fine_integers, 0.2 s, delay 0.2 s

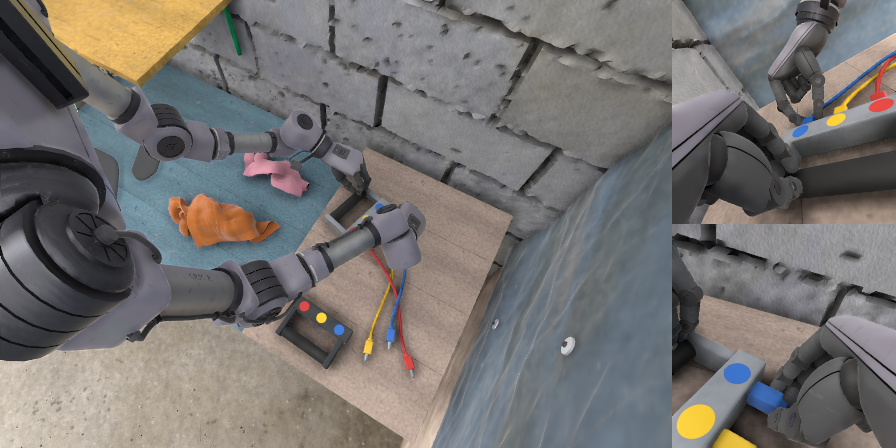R 534 -145 24, -3 37 -93, 95 30 9, 10, tips 12 33 124, 22 60 127, 5 56 126, -12 43 56, -28 40 51. L 498 -20 40, 13 -37 -92, -56 74 -38, 6, tips 16 -38 124, 21 -57 125, 5 -60 125, -11 -40 66, -27 -38 60. Base. Camera 196 -419 917, 21 35 -91, 84 -54 -2
53400,-14472,2446,-16796,-23202,-4208,1047,1172,3273,12431,2155,5998,12661,500,5643,12564,-1175,4272,5609,-2776,4021,5058,49842,-1987,4042,-9405,29207,-6272,564,1616,-3800,12440,2134,-5733,12519,500,-5995,12542,-1129,-3999,6636,-2706,-3773,5980,0,0,0

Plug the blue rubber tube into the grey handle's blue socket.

53498,-14844,2416,-16730,-23291,-4194,0,1785,6771,10832,1955,3788,11752,500,4136,11662,-1156,4241,5651,-2775,4024,5051,49459,-2038,2832,-9441,29392,-6054,1286,1542,-3613,12440,2158,-5686,12480,500,-7016,13147,-1130,-3998,6661,-2707,-3772,6004,15,-25,-7
